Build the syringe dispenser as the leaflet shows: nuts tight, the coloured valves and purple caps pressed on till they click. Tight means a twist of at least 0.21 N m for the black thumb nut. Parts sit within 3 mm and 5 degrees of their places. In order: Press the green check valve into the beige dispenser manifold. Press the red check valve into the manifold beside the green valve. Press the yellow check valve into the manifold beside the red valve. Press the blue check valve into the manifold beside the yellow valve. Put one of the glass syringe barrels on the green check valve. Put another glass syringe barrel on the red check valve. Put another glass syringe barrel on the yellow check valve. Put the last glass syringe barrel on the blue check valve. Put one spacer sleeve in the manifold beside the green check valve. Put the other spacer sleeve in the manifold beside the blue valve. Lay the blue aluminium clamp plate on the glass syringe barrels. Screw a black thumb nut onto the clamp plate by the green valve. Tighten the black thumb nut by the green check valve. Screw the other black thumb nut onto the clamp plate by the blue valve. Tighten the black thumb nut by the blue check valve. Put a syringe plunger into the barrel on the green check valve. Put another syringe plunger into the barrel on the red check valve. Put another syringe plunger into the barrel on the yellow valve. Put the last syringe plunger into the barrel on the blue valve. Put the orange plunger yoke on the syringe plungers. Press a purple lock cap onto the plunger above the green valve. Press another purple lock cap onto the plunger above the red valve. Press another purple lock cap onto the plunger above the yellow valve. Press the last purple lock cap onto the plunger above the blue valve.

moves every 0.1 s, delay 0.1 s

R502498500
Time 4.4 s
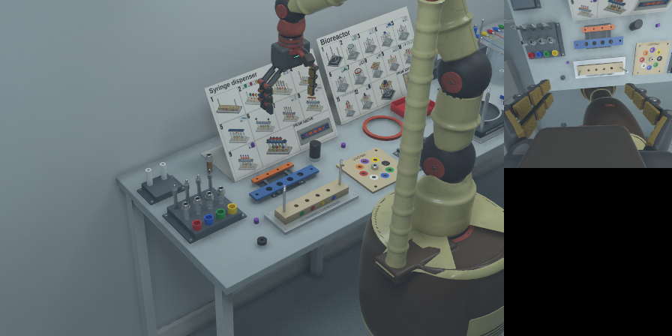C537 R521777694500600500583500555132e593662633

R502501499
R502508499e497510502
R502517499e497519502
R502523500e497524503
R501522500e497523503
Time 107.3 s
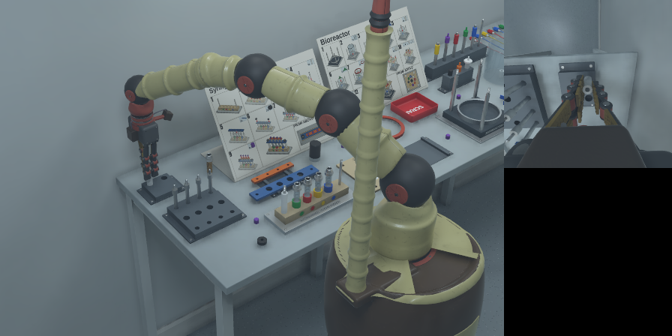C537 R419849717500600500441500581015e502740664

hold
hold
hold
R502497499
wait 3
R502488499
R503476499
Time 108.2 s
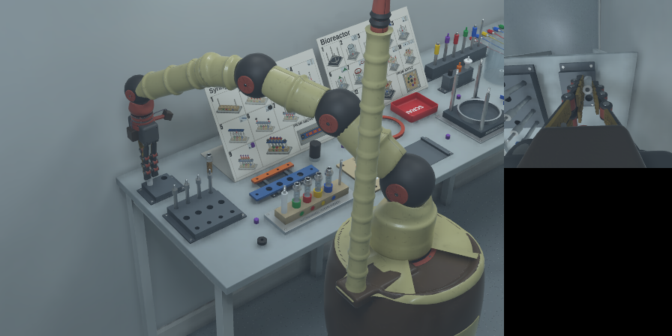C537 R419849717500600500441500581015e503739664

R509464499
R519461499
R533463499
R545470498
R554479497
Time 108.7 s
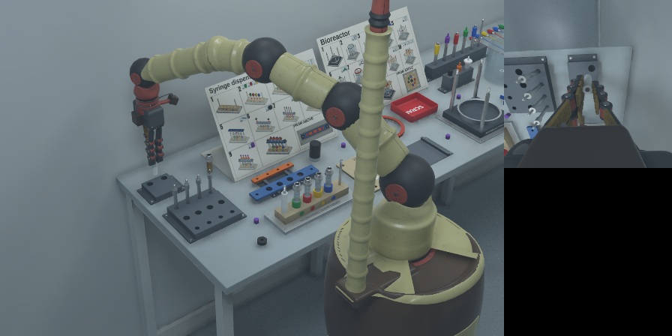C537 R428832716499600501441499581015e513721661

R557485497
R558489497
R558489498
R558489498
R558489498
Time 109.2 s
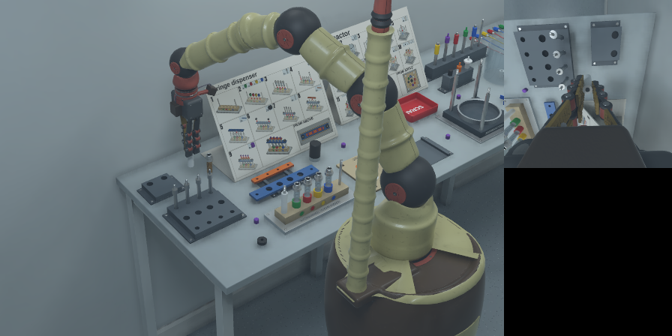C537 R457826715499600501441499581015e531703657

R558489497
R558489497
R557489498
R558490498
R557490498
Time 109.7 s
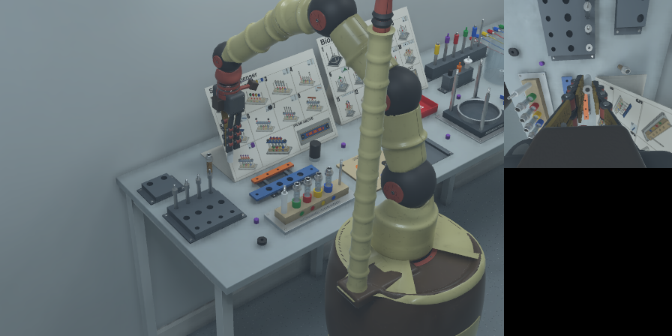C537 R486821713499600501441499581015e549691651

R558490497
R557489497
R558489497
R558489498
R558490498
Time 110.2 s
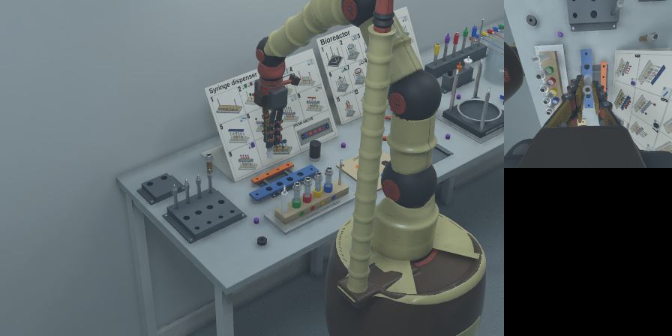C537 R515816711499600501441499581015e566683643

R557490498
R557490498
R558489499
R557490499
R553496499499500499500
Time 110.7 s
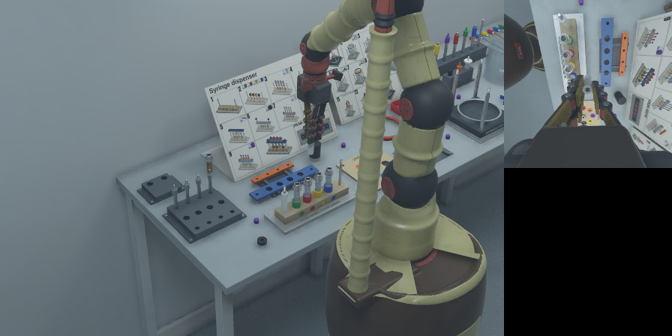C537 R544812710499600500441499581015e579678633

R546503498
R532511499
R517515500
R506511499
hold
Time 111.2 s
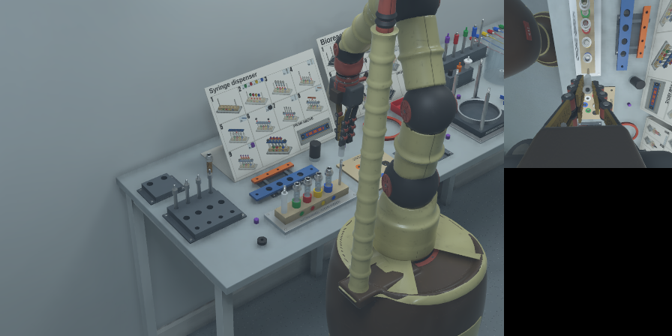C537 R561816709500600499441500581015e582679634

hold
hold
hold
R501499500
hold
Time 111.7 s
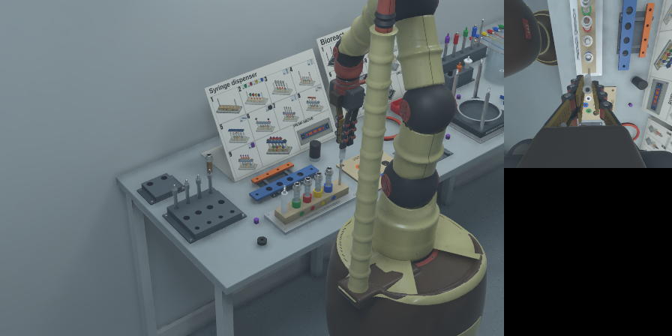C537 R561817709500600500441500581015e582679634

R500500500
hold
hold
hold
R501502500
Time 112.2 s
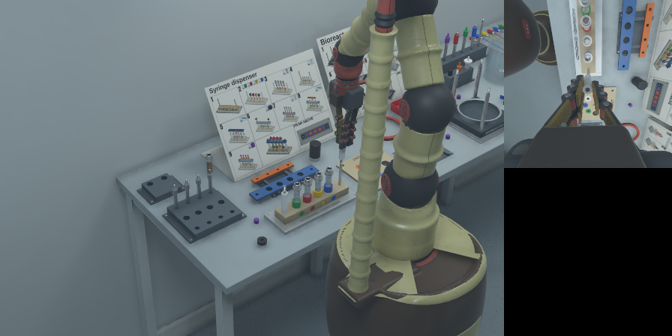C537 R561817710500600500441500581015e582679634

R501505501
R500508501
R500507501
hold
R501500499501500500500
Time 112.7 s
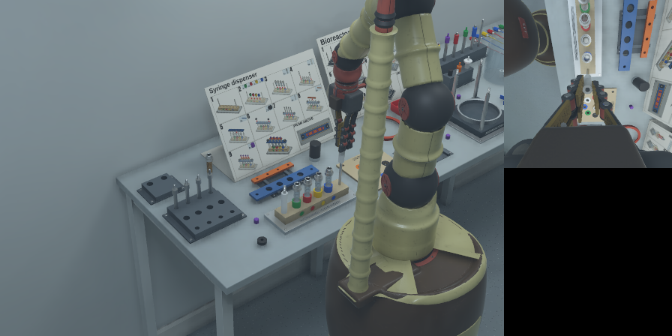C537 R561821710500600499441501581015e581680637

hold
hold
hold
hold
R501508499
R501518499
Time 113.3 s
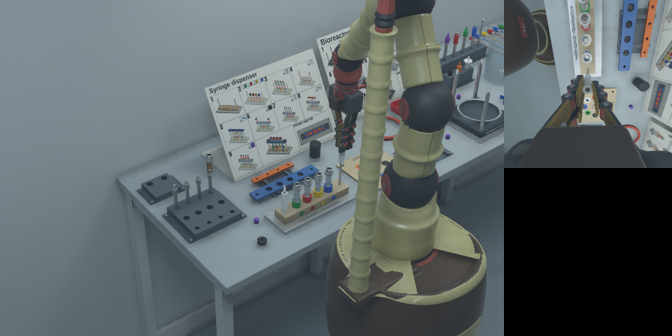C537 R561821710500600500441500581015e581680638

R501528499
R500530500
R501532499
R501529499
R501523499
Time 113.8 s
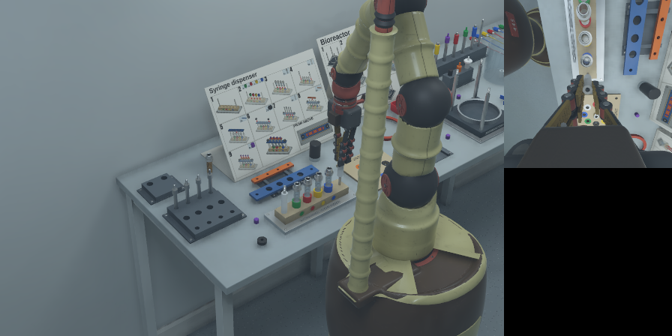C537 R561836710500600499441501581015e578686649

R501515499
R501507499
hold
hold
R501502499500500500515
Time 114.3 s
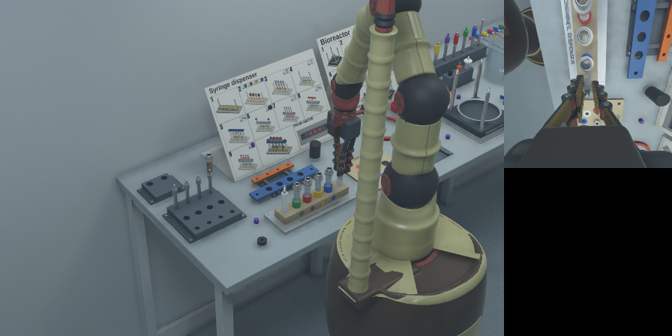C537 R561842710500600500441500581015e578688651

hold
hold
hold
hold
hold
hold
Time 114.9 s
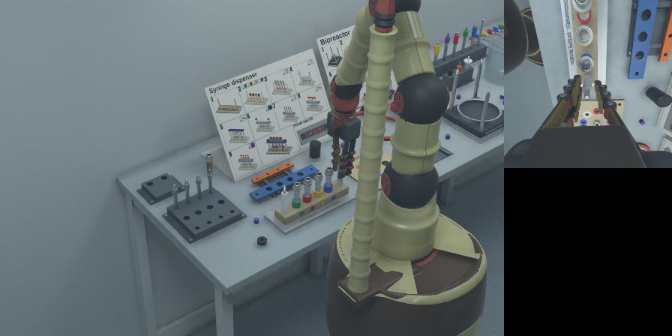C537 R561843710500600500441500581030e577688652

hold
hold
R500498500
hold
hold
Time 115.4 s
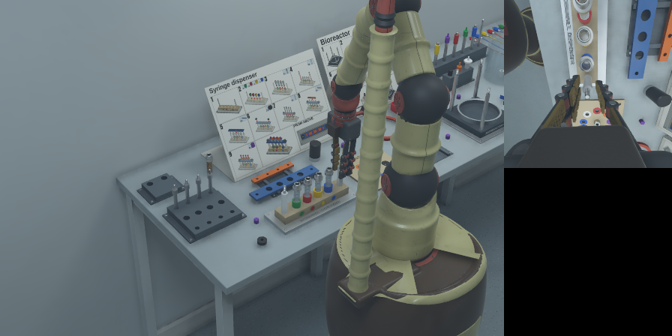C537 R561842710500600500441500581030e577688651

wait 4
R500498498
hold
hold
hold
R501488500
R501475500500500500519
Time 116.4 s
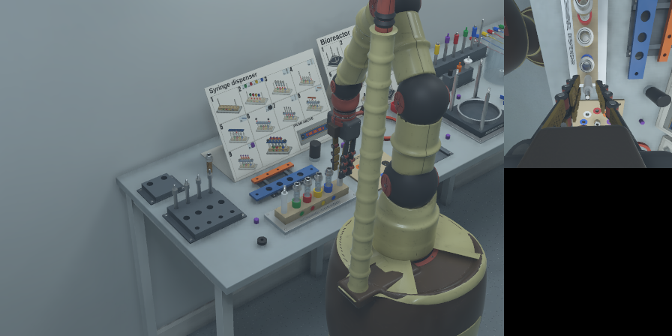C537 R561842710500600500441500581030e578688650

R499464500
R496462500
R486471503
R474484507
R461499511
